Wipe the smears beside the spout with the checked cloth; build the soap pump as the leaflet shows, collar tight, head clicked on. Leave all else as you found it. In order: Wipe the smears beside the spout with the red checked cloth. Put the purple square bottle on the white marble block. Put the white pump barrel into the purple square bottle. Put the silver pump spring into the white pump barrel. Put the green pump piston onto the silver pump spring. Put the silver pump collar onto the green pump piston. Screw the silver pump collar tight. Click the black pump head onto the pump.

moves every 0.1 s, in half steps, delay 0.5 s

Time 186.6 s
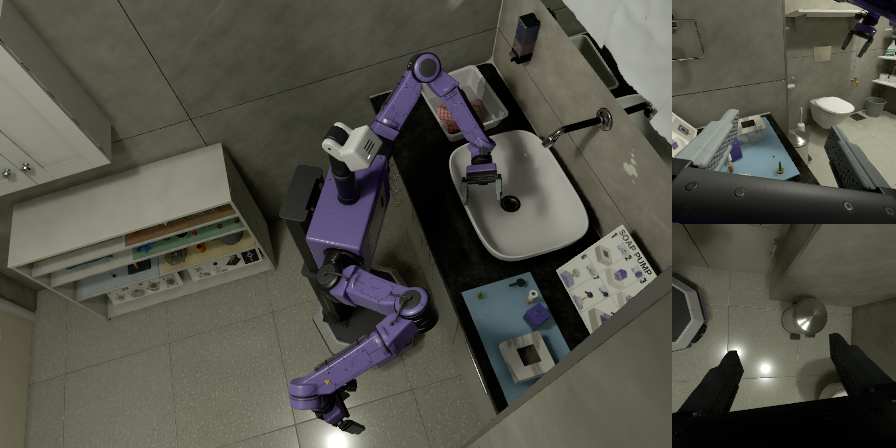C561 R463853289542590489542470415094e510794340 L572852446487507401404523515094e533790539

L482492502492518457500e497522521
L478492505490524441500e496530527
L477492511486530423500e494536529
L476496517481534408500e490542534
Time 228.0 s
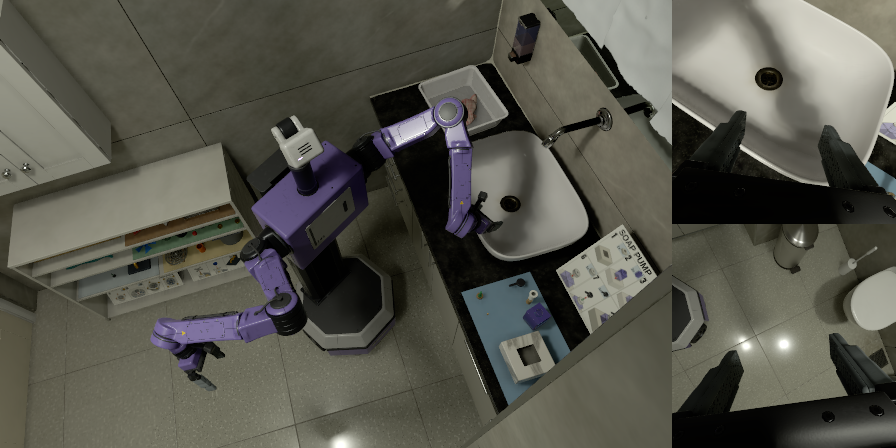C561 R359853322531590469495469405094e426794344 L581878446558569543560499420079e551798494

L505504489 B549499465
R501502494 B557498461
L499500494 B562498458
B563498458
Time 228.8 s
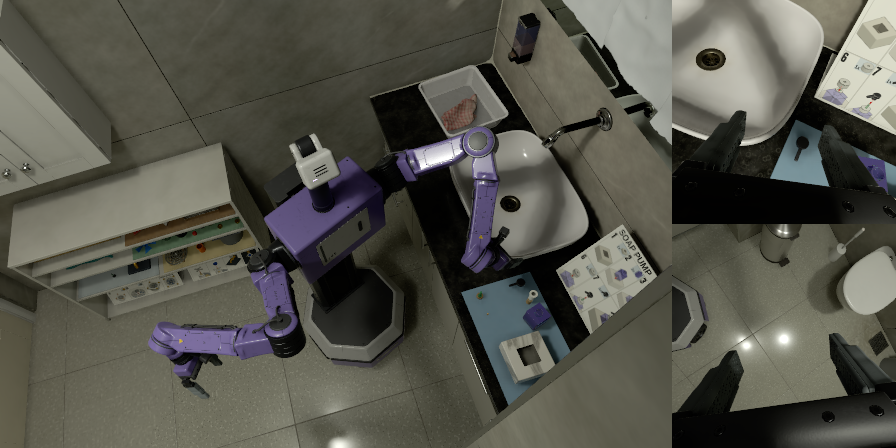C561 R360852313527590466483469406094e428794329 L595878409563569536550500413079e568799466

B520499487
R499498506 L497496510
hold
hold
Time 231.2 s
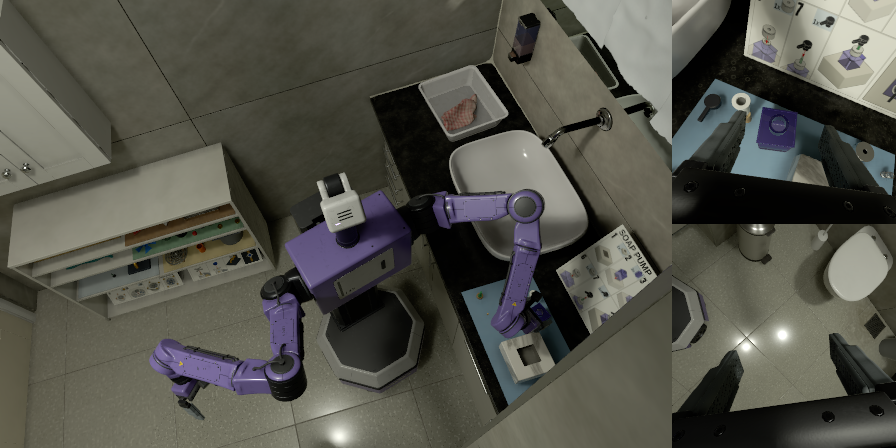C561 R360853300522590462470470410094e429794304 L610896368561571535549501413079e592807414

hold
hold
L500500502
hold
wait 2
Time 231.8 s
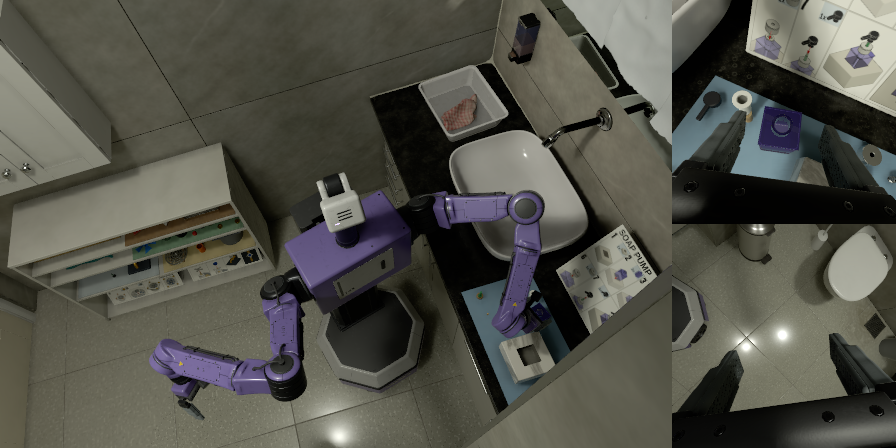C561 R360853300522590462470470410094e429794304 L610898368561572534549500413079e593808415

L506520503
L511540507
L515556510500498500500
L515558510
L511550507e505528491
L504538503
L502524502
L500514500
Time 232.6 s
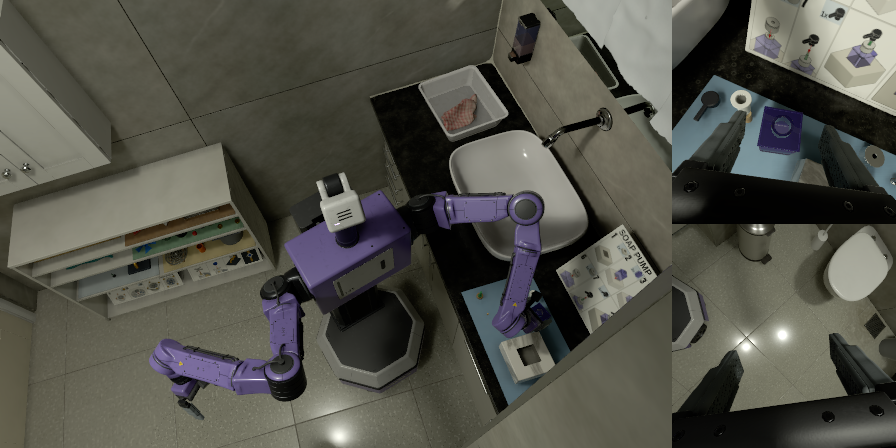C561 R360853300522590462470470410094e429794304 L611900369561572534549500413079e593809414

L500508500
hold
L500502500
hold
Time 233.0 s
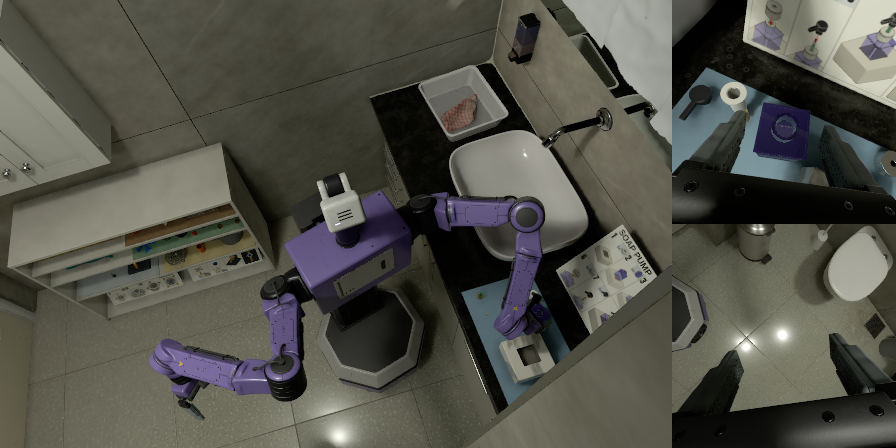C561 R360853300522590462470470410094e429794304 L613909370560572535550500413079e593813412

L500500500500500500460
L500500500500500500460
L500500500500500500460
L500500500500500500490
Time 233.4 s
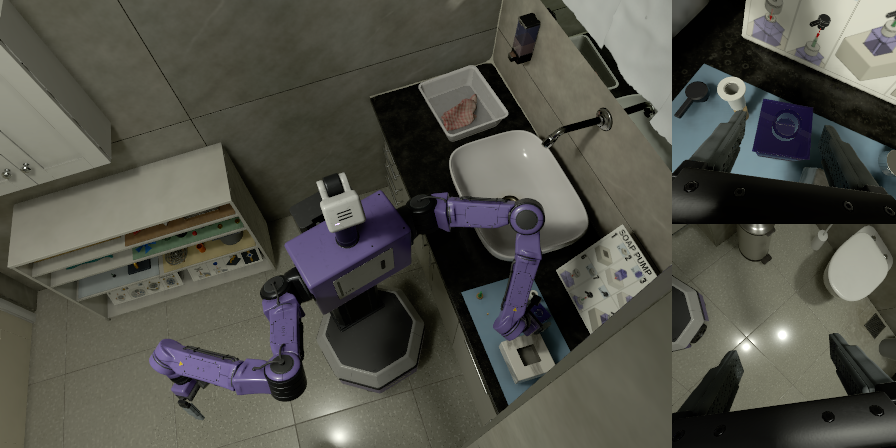C561 R360853300522590462470470410094e429794304 L613911370560572535550500413079e593814411

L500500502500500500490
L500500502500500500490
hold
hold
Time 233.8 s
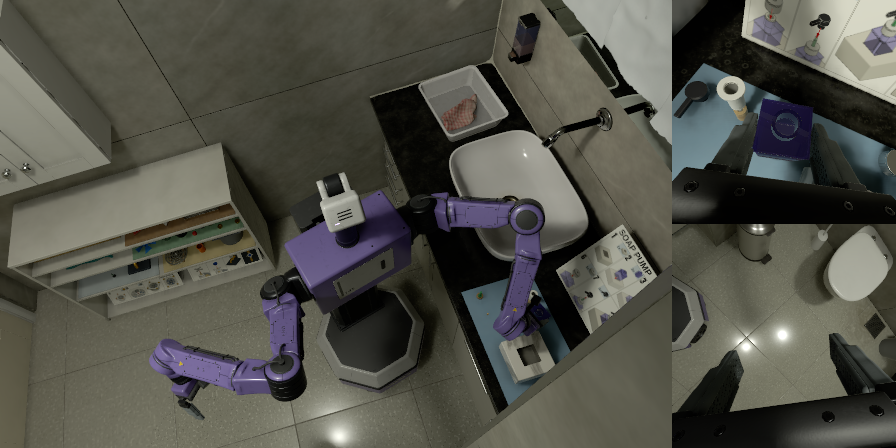C561 R360853300522590462470470410094e429794304 L613911370560572535550500413056e593814411

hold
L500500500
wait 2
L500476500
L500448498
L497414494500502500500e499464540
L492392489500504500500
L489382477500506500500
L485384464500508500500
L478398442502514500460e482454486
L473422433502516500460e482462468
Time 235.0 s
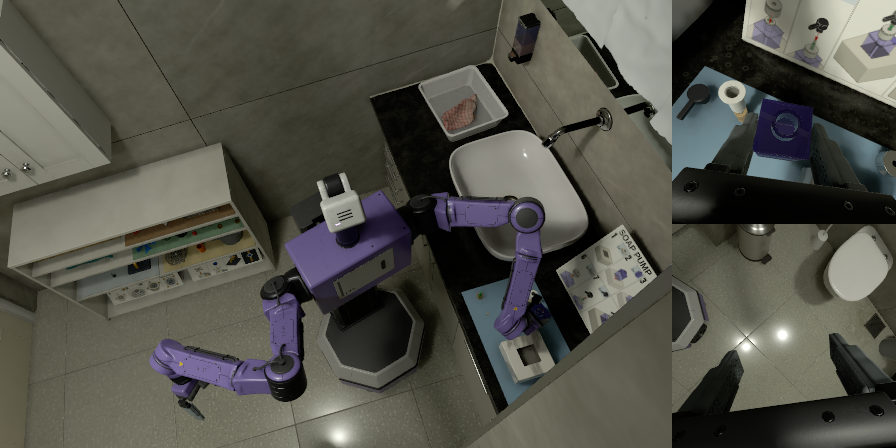C561 R360853300522590462470470410094e429794304 L614908370560572535550500413056e593813412

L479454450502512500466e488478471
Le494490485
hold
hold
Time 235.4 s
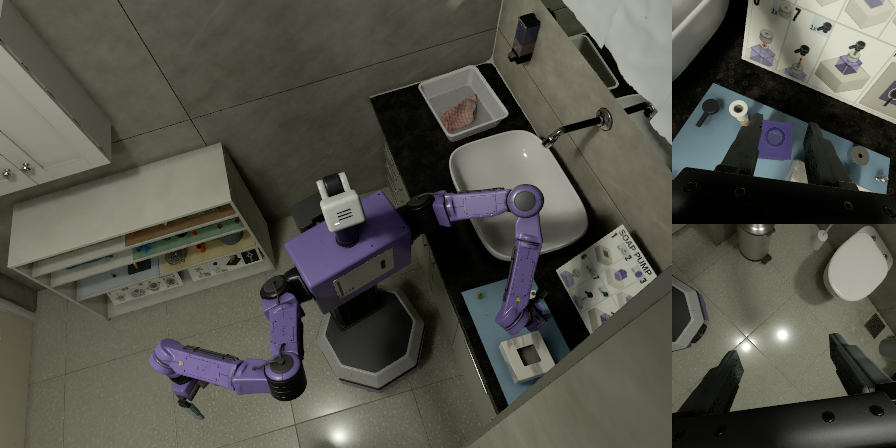C561 R360853300522590462470469410094e429794304 L612889367561572532547500412046e592805419

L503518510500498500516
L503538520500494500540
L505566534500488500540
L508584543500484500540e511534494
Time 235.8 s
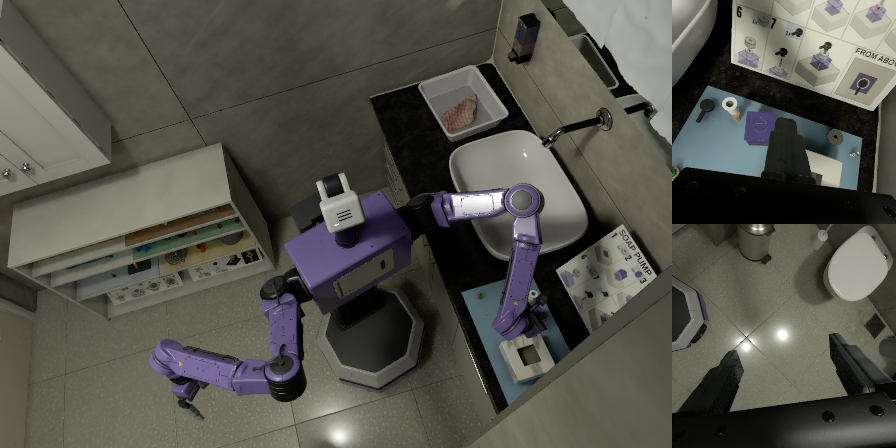C561 R360853300522590462470470410094e429794304 L608879358563572528540500408000e590800415

L508594547500484500534e513542494
L510586543500486500500
L506558529
L502530516
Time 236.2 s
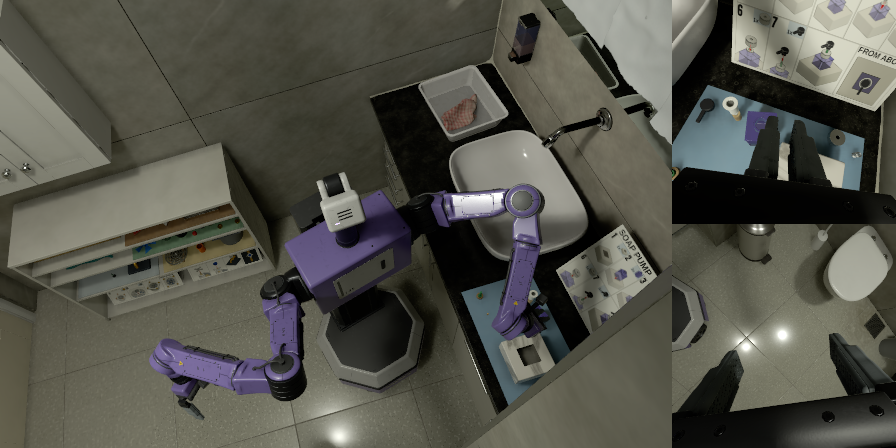C561 R360853300522590462470470410094e429794304 L609882359563572529541501409031e590801415

hold
hold
hold
hold
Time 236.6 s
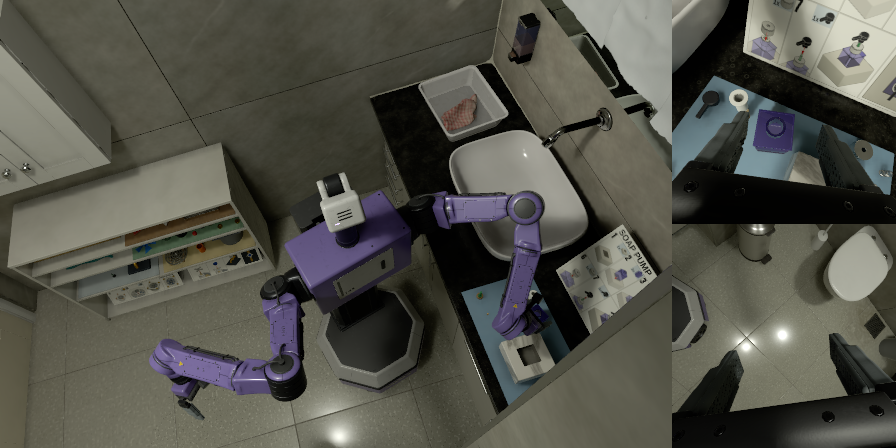C561 R360852300522590462470470410094e429794304 L610896367560572535549501413074e592807413

L506520501
L511540505
L515556508
L515558508e505532489
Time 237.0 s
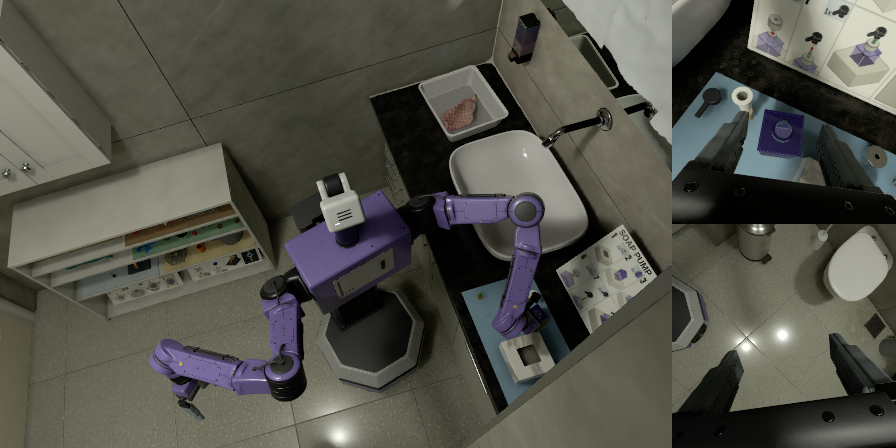C561 R360853300522590462470470410094e429794304 L610900369560572536551501414074e592808413

L511548507
L504536503498500500500
L500524500
L500514500
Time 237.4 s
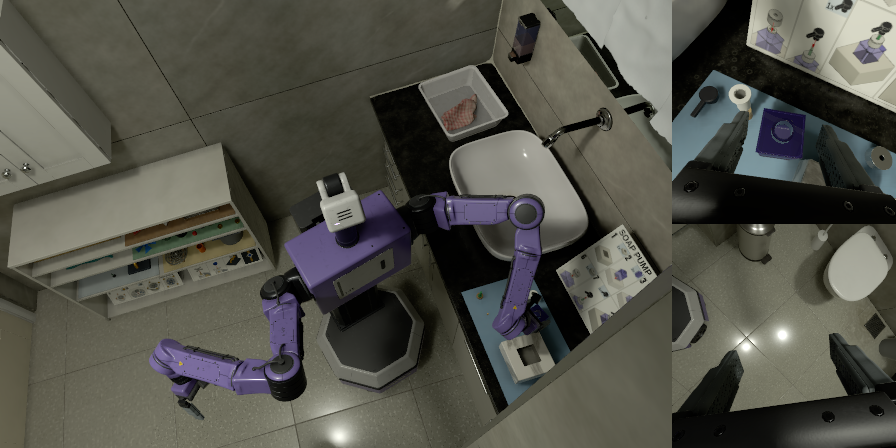C561 R360853300522590462470470410094e429794304 L611904369560572536551501414074e593810412

L500508500
L500504500
hold
hold
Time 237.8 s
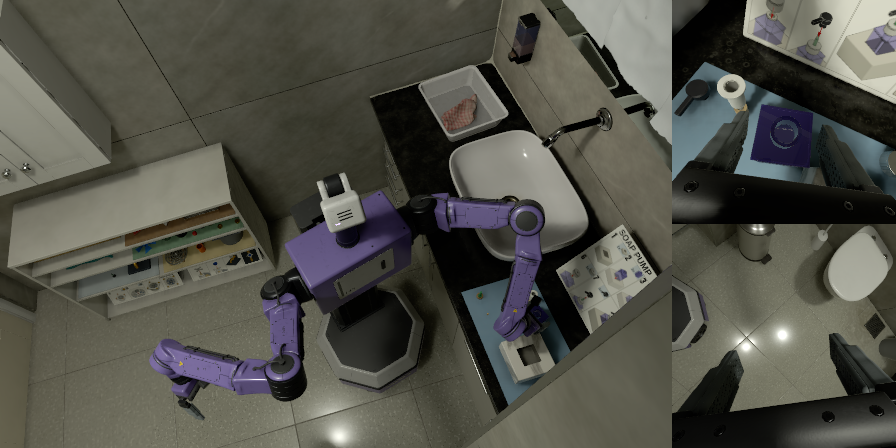C561 R360853300522590462470470410094e429794304 L613912370560572535551500414074e593815410

L500500500500500500460
L500500500500500500460
L500500500500500500460
L500500500500500500490
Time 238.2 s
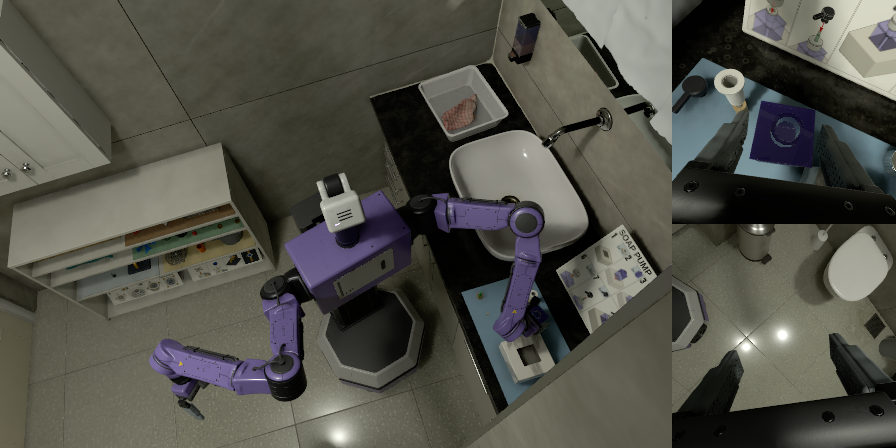C561 R360853300522590462470470410094e429794304 L613914370560572535551500414074e593815409

L500500500500500500490
L500500500500500500490
hold
hold
hold
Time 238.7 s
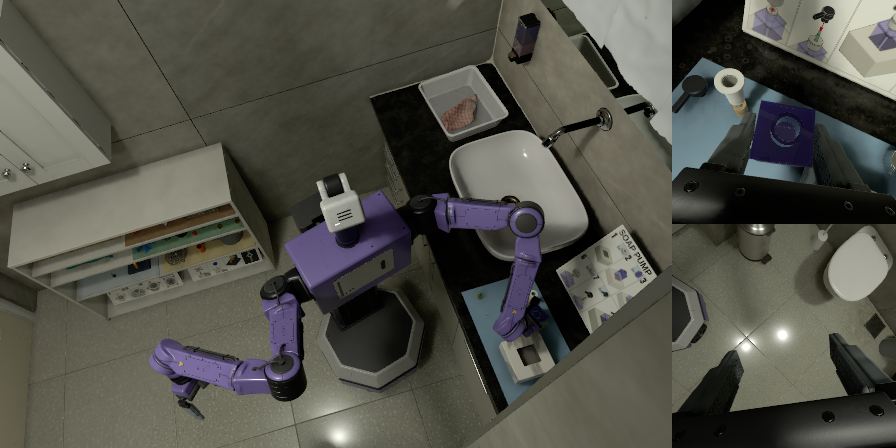C561 R360853300522590462470470410094e429794304 L613914370560572535551500414060e593815409

hold
L500476500
L500450500
L497416494500502500500e501466538
L495394491
L491382479502506498500
L489384465502508498500
L480396444502514498500e485454494
L473414423500520500500
L465448404500526500500
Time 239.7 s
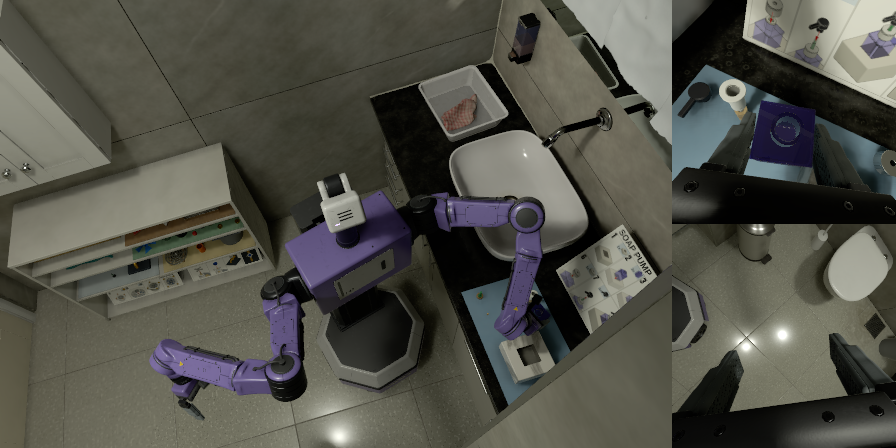C561 R360853300522590462470470410094e429794304 L613907370559572535550500414060e593812412

L463482392500530500500
L462522394500528500500
L465552404500526500500e483530418
L475570433498520500500e489542433
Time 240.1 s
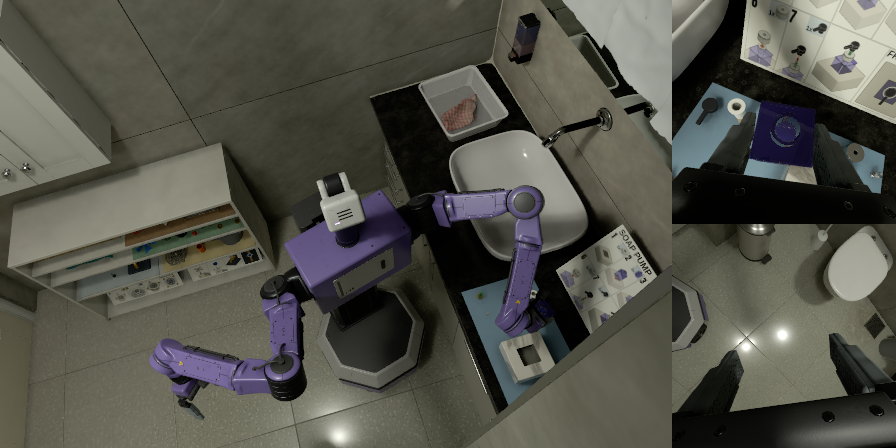C561 R360853300522590462470469410094e429794304 L611886363562572531545500411060e591802415

L484572460e496544454
L494552483498506500500
L497528496
hold
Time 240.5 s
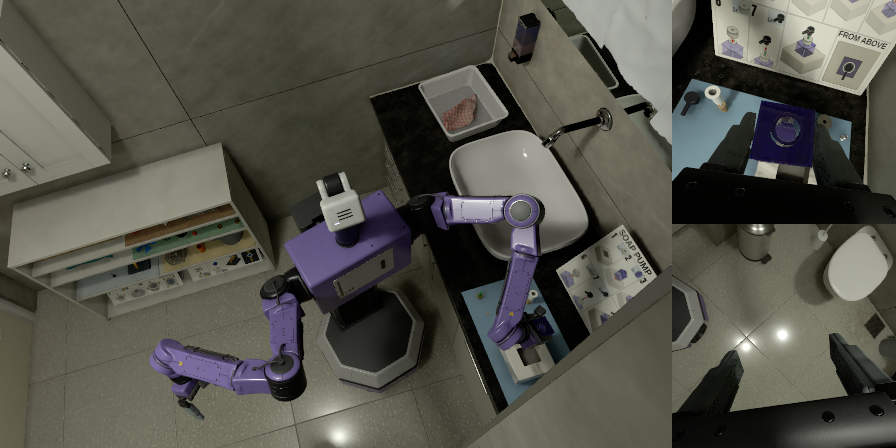C561 R360853300522590462470469410094e429794304 L605882348566572523532500405060e588800405

hold
hold
hold
hold
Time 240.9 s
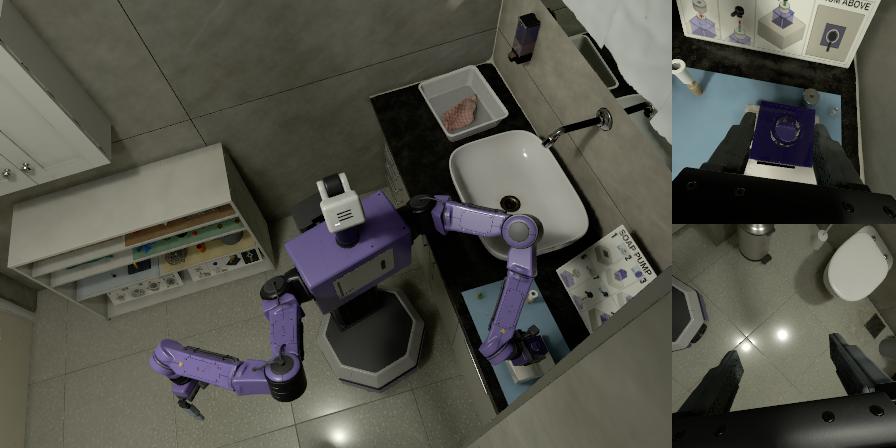C561 R360853300522590462470470410094e429794304 L602894338567572517524500403060e586807395

hold
hold
hold
L498510498500498500500
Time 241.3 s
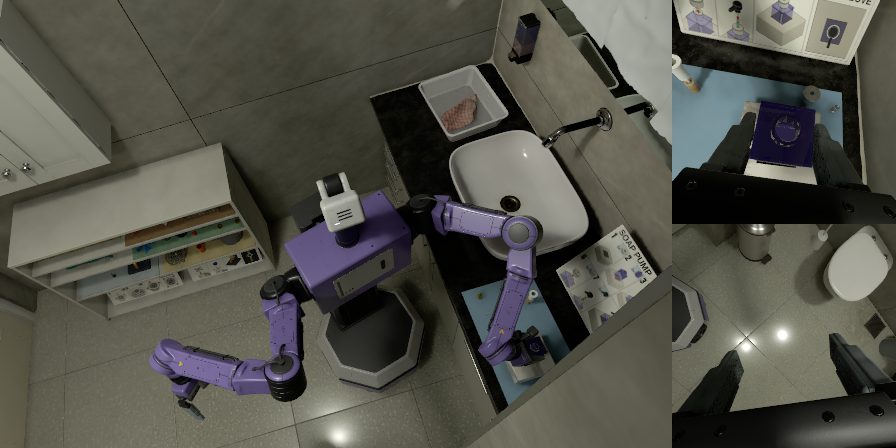C561 R360853300522590462470470410094e429794304 L602895338567572516523500403060e586807395

L498520498
L498522498500498500500
L500516498
L500512498
L500512500
L500516500
L500522500
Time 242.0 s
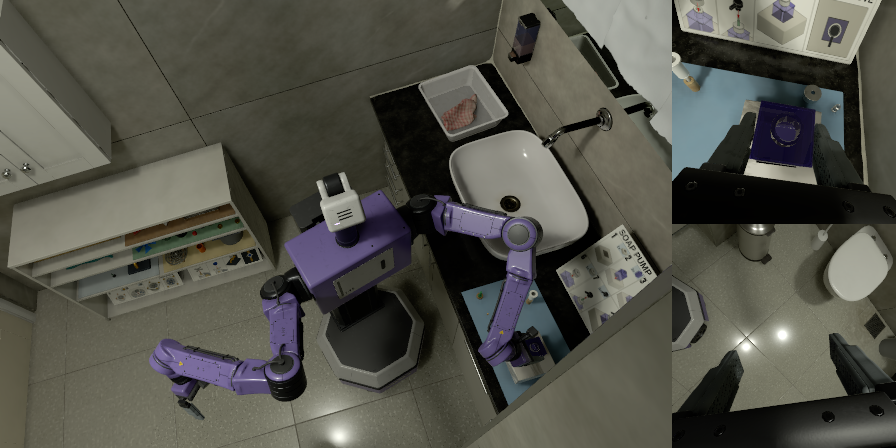C561 R360853300522590462470470410094e429794304 L601896338567572517524500403060e586808394

L498526500
L498528500
L498528500
L500528500e499520490
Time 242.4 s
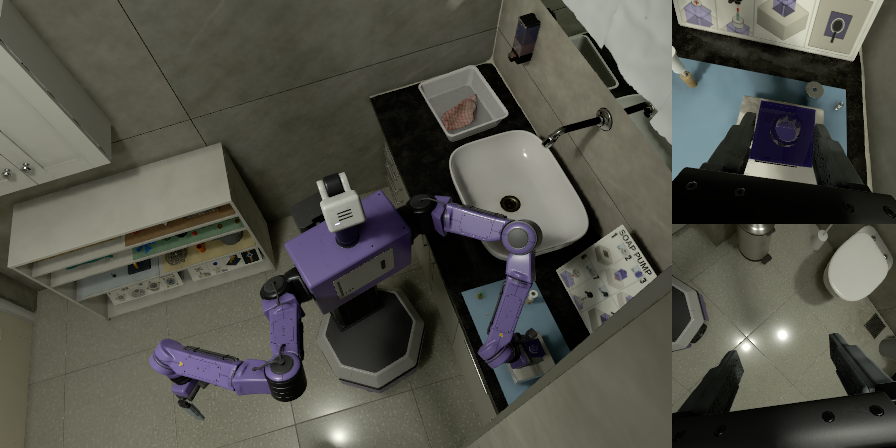C561 R360853300522590462470470410094e429794304 L601899338567572517525500403060e586810392

L500522500e501518496
hold
L500504502
hold
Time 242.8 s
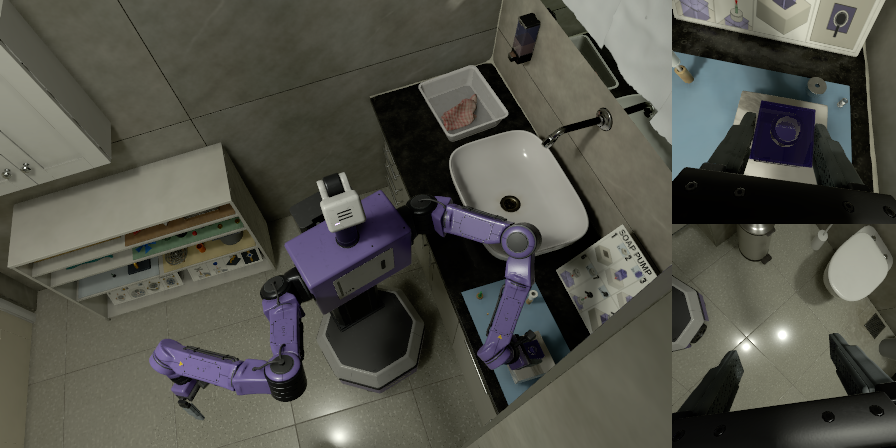C561 R360853300522590462470470410094e429794304 L601903338567572517525500403060e585811391

hold
L500502500500500500514
hold
L500500500
